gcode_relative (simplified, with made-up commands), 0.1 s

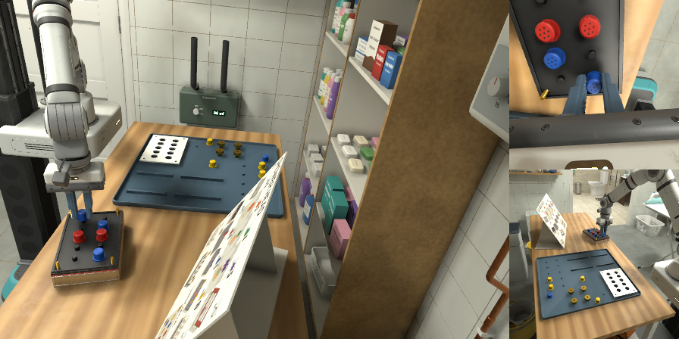R 299 -516 67, 0 0 -100, -97 -25 0, 19. Base. Camera 643 -1196 614, 4 86 -50, 99 1 10

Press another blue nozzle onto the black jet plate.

G91 G1 X-0.3 Y-0.1 Z-4.9 A0.0 B0.0 C0.0 S9.6
